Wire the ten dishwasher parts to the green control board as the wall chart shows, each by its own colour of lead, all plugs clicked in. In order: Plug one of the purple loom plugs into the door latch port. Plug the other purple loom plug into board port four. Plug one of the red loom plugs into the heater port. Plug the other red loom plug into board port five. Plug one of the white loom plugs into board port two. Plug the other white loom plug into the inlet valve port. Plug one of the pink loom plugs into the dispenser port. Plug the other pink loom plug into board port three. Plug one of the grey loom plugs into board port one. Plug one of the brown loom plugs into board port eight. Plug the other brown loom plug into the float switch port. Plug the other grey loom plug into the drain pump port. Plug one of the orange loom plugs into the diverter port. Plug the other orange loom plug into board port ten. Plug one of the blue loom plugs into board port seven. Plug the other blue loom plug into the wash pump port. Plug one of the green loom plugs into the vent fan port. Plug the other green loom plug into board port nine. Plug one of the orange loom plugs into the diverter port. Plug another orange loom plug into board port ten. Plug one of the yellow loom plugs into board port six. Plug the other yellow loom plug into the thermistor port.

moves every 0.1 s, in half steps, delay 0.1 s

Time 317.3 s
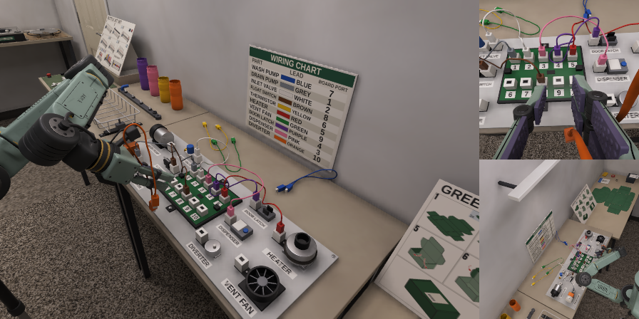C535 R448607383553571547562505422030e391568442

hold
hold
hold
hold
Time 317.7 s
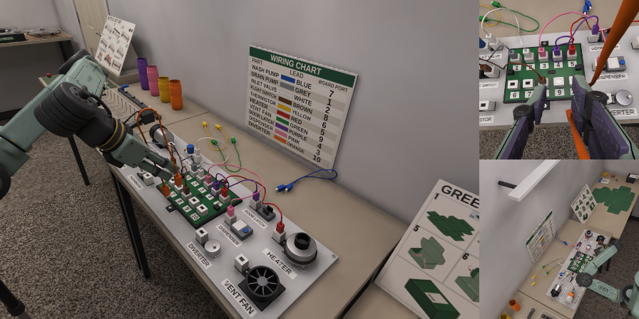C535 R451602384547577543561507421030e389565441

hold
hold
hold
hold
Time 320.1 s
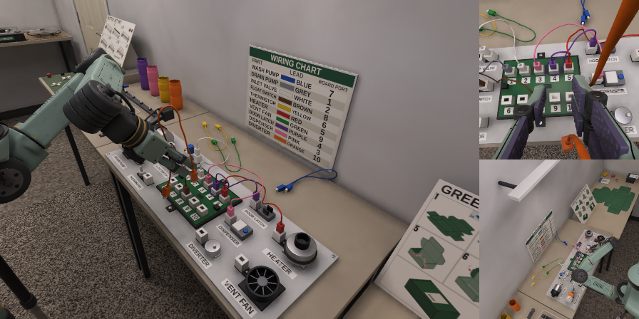C535 R461602389547577543561507421030e400565446

B506499500
B504499500
hold
B501499500
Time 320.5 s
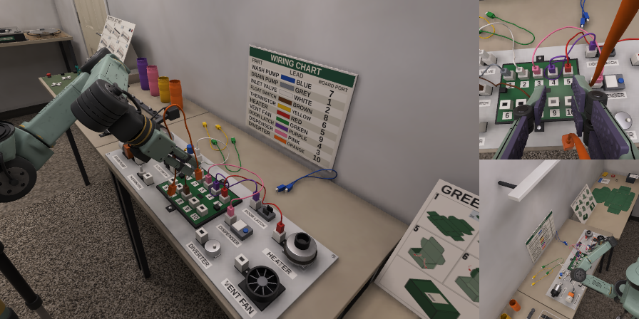C535 R463602390547577543561507421030e401565447

B501500500
B503499500
B504499500
B506498500
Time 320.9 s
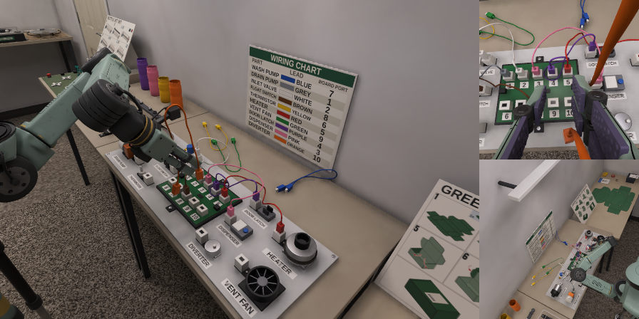C535 R464602390547577543561507421030e403565447

B507498500
B509497500
B509497499
B510497499
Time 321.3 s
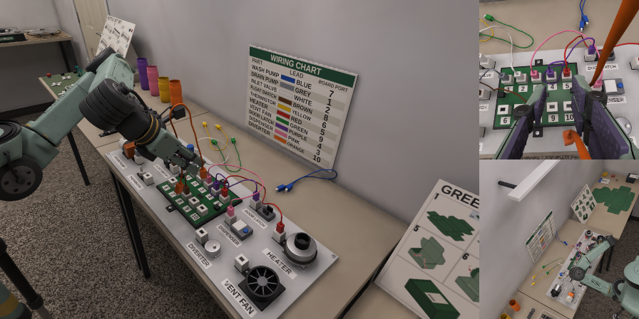C535 R466602391547577543561507421030e405565448

B510497500
B510497500
B510497500
B510497500
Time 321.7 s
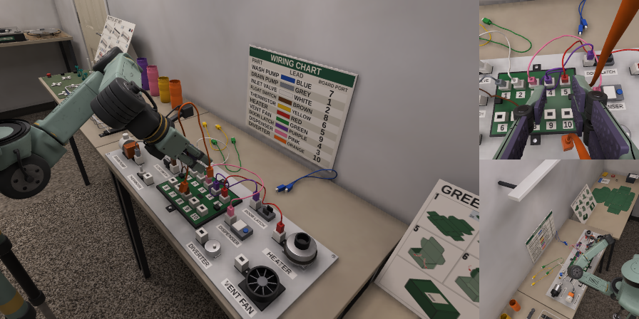C535 R470602393547577543561507421030e409565450

B509497500
B508497500
B507498500
B506498500
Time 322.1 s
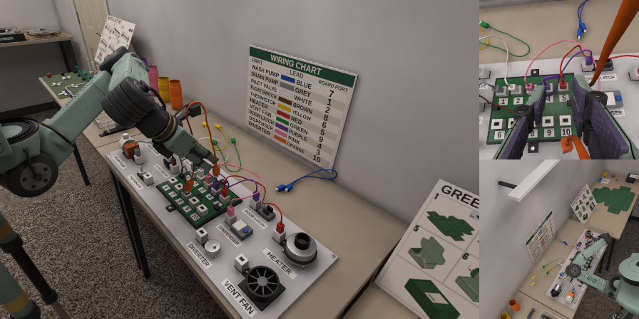C535 R474602394547577543561507421030e413565451

B505499500
hold
hold
B501499500
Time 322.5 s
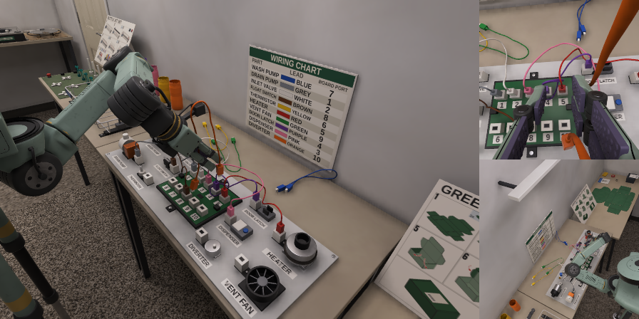C535 R476602395547577543561507421030e414565452

B502499500
B504499500
B506499500
B507498500
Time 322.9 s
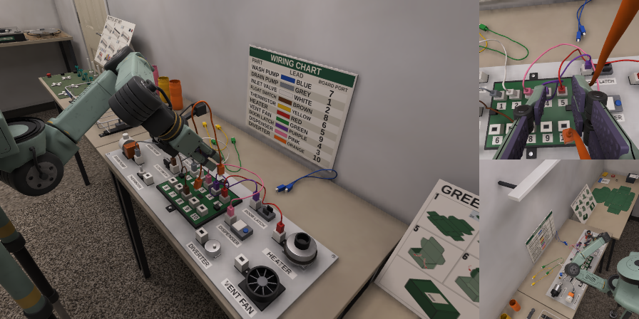C535 R477602395547577543561507421030e415565453

B508497500
B509497500
B510497500
B510497500
